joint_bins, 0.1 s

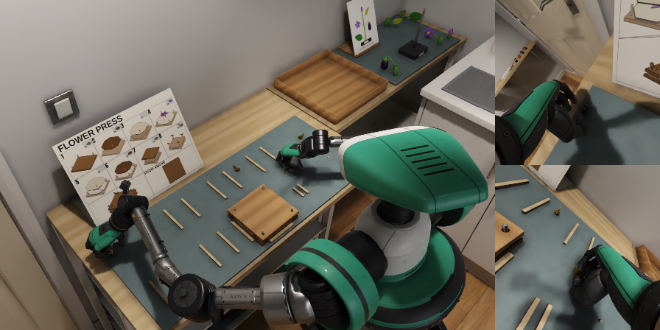R joints 52 58 -59 113 38 -67 52, 521 -205 11, 0 1 -100, 100 4 0, 2, tips 18 34 106, 19 58 108, 6 44 64, -10 41 58, -22 41 52. L joints 68 41 -55 62 29 -83 76, 647 430 33, 0 0 -100, -48 -88 0, 14, tips 17 -26 106, 17 -68 108, 6 -43 75, -10 -41 66, -21 -39 60. Torso joints 253. Base. Camera -199 653 1173, 52 -48 -71, -68 -73 0

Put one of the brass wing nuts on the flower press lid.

131 128 130 130 131 124 127 0 128 128 128 128 128 128 128 128 128 128 128 128 128 128 128 128 128 128 128 128 128 128 39 128 128 128 128 128 128 128 128 128 128 128 128 128 128 128 128 128 128 128
